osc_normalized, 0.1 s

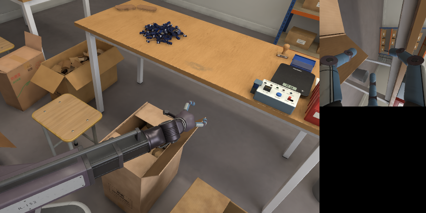R 772 374 640, 65 65 -39, 59 -12 80, 86, tips 0 -51 147, 44 26 146, -44 25 147. Camera 431 -339 1392, 18 71 -68, 98 -17 7

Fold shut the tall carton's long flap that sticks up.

[0.095, -0.102, -0.013, 0.000, 0.000, 0.000, -0.22, 0.000, 0.000, 0.000, 0.000, 0.000, 0.000, 0.000, 0.000, 0.000]
